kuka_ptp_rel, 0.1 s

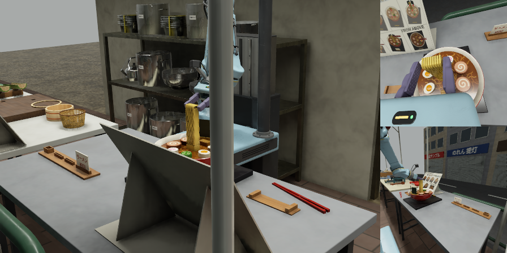R joints -61 17 -9 122 -119 54 -57, 475 327 227, 93 3 -37, 4 -100 0, 44. Torso joints 450. Base. Camera 1310 1266 540, -64 -71 -29, -74 67 -3

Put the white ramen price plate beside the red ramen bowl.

PTP_REL {A1 0.33, A2 -1.13, A3 0.07, A4 -2.34, A5 6.15, A6 0.06, A7 -4.65}
